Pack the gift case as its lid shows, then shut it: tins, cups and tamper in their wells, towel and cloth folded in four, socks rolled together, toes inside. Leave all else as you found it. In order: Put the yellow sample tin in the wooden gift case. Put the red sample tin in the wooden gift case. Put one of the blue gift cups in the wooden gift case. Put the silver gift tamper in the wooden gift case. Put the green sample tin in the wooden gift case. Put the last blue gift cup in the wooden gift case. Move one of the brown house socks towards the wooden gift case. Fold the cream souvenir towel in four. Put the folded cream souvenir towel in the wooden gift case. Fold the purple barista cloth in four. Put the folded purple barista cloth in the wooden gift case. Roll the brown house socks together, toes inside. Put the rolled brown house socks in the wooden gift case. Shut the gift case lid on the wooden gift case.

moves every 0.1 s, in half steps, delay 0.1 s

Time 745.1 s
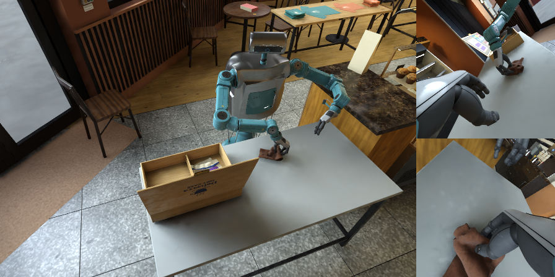C544 R605784507487599503597514480012t515529625i522555627m504557626e517725514 L664758525479595478565531569045t515483624i521423625m504423625e710733619

Rm500493499
Rt500503499m500492499
Rt500509498i500494498m500497498
Rt501517496i499490496m501496497
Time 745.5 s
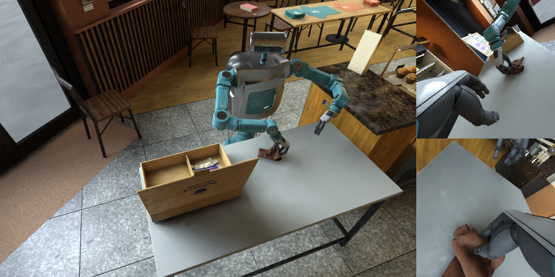C544 R605784507487599503597513480010t515526626i521552626m504552627e516725514 L664758525479595478565531569045t515483624i521423625m504423625e710733619

Rt502524494i499487495m501494496
Rt502526492i498486494m501493496
hold
Rm500493497
